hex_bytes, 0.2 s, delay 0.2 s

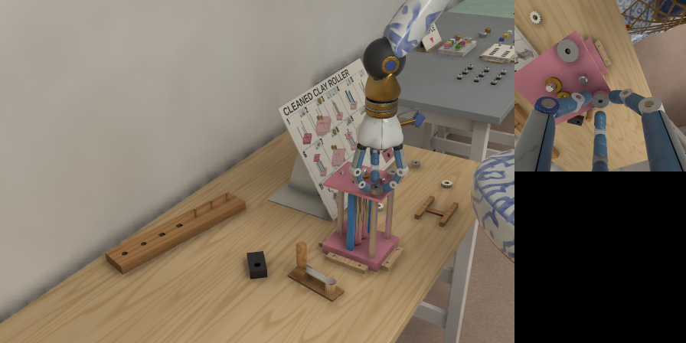R 207 577 980, -1 100 0, -9 0 -100, 29, tips 0 -22 146, 20 11 146, -19 11 146. Base. Camera 785, -2 48 87, 100 5 0

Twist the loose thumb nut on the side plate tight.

8008028337FB8042AACC9800800800800800800800800800800800800
